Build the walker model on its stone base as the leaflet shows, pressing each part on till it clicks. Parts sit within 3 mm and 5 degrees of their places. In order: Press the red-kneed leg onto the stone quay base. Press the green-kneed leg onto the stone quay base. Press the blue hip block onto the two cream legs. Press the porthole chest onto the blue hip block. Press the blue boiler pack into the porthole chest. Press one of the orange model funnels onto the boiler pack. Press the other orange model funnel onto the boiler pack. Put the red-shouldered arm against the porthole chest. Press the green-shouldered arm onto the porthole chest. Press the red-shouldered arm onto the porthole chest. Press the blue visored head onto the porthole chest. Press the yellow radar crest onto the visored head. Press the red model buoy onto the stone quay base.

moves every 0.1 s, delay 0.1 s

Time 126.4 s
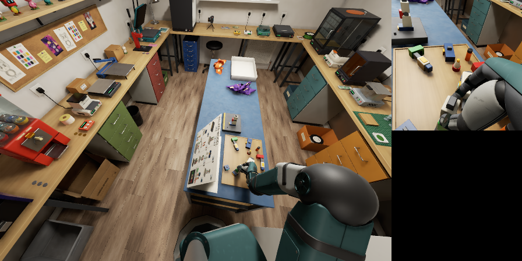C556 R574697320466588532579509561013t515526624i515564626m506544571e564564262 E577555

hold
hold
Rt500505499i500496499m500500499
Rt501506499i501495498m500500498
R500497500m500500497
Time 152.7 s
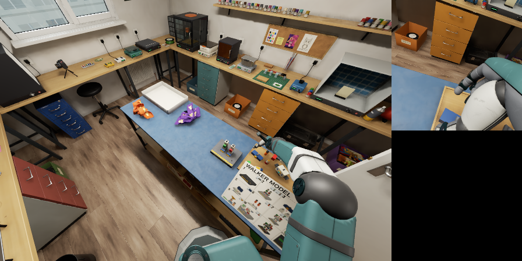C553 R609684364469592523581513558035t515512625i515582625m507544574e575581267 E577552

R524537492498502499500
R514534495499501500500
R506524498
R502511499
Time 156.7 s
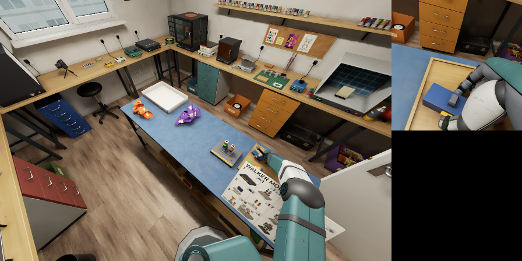C553 R617717362468591528585514550021t515523625i515573625m507544570e582606272 E577552

Rm500500499
R500497500
R500494500
R500490500
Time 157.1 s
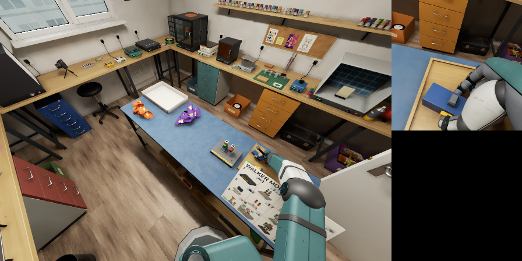C553 R617716362468591528585514550020t515523624i515573626m507544569e582606272 E577552

R500487500
R500485500
R500486500
R500490500
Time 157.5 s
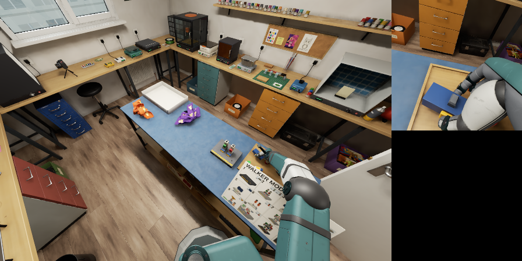C553 R617711362469591528585514550020t515523624i515573626m507544569e581602272 E577552

hold
hold
hold
R496488501500499500500
R490476503500498500500
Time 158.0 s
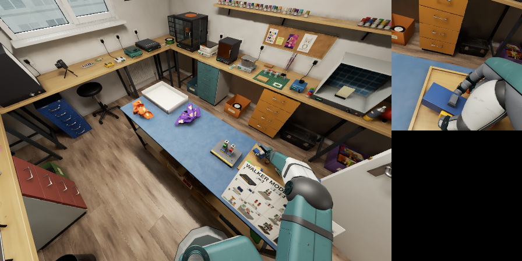C553 R617709362468591528585514550020t515523624i515573626m507544569e581600271 E577552

R479466506500497500500
R469464509500495500500
R459464511500493500500
R452466512499492500500
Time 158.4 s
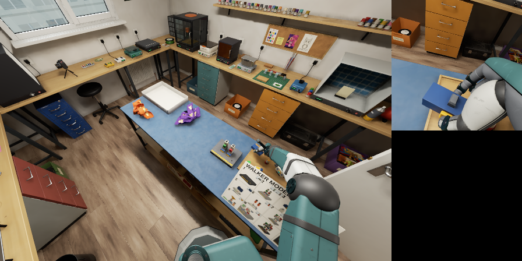C553 R609697365467591527583514554020t515523624i515573626m507544569e577590271 E577552

R447469511499491500500
R445472510499491500500
R445476508500491500500
R445480507500491500500
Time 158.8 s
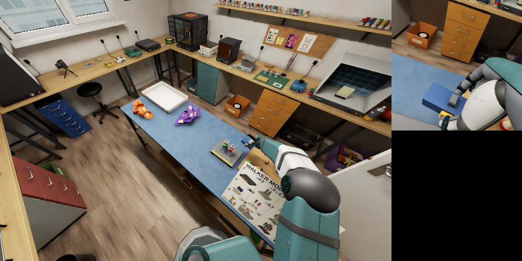C553 R589684369465591522576514564020t515523624i515573626m507544569e567579270 E577552

R449486505499491500500
R456492503499493500500
R468502501500495500500
R480509501500497500500
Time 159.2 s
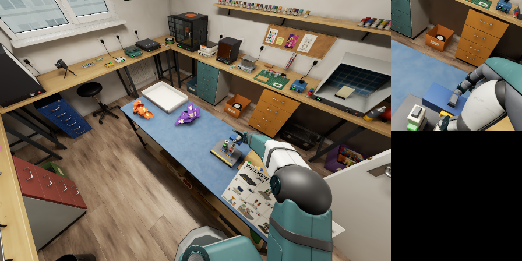C553 R569678370463591517568514572020t515523624i515573626m507544569e558574269 E577552

R490509500
hold
R499500500
hold
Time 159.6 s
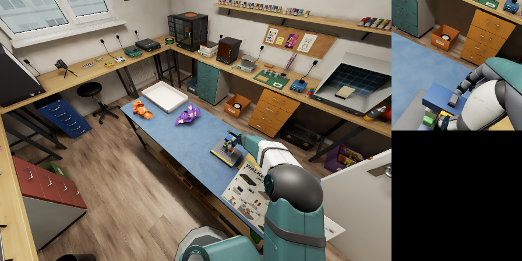C553 R563681370462591516566515574020t515523624i515573626m507544569e556575270 E577552

R500500500500500500500
R500503500499500500500
R500505499
R500505499499500500500
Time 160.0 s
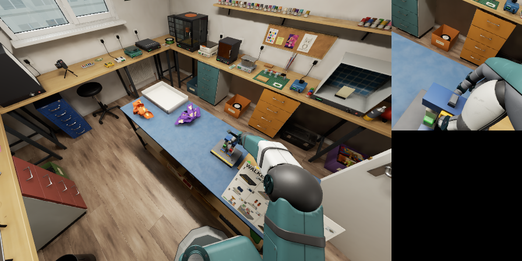C553 R563681371462591515566515574020t515523624i515573626m507544569e556576270 E577552

R500504499
R500503500
R500503500
R501502500
